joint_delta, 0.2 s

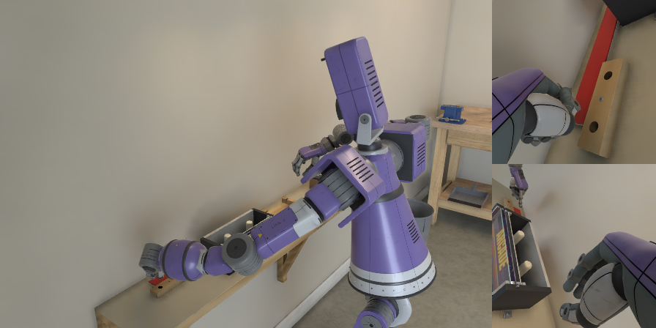R joints 95 89 -89 136 79 -31 -5, 385 -205 272, 36 11 -93, 57 76 31, 14, tips 15 33 124, 23 61 125, 6 61 125, -10 40 66. L joints 49 46 -26 46 92 -56 -82, 546 440 45, 23 7 -97, -68 72 -11, 0, tips 32 -82 88, 19 -108 123, 6 -36 72, -10 -40 66. Torso joints 528. Base. Camera -498 1185 941, 60 -71 -36, -77 -64 -3

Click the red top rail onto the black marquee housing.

R500500500500499500500501t500500500i500500500m500500500r500500500 L500507499515497496515500t500499499i500499499m500501500r500500499 B500500500
